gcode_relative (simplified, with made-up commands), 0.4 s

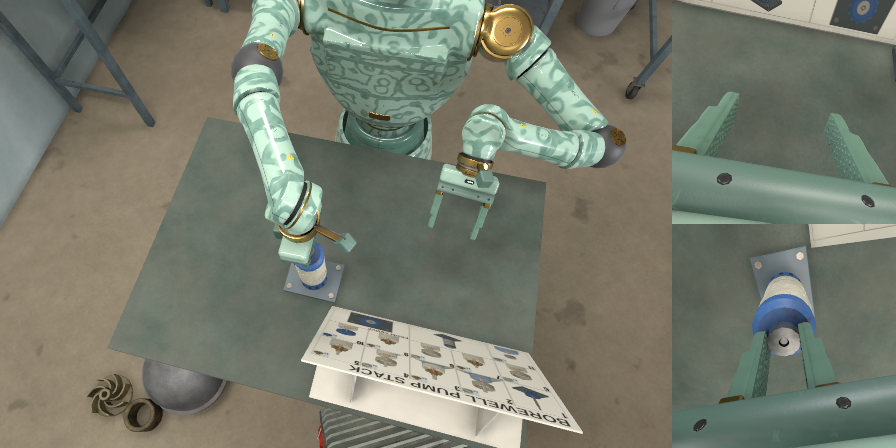R 653 -51 1004, -1 0 -100, 100 2 -1, 27. L 509 219 928, 71 -6 -70, -8 -100 1, 78. Base. Camera 926 101 1821, -38 -12 -92, -24 97 -3

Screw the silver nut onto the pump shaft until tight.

T1 G91 G1 X0.0 Y0.1 Z0.0 A-0.6 B-0.1 C-39.7 S0.2
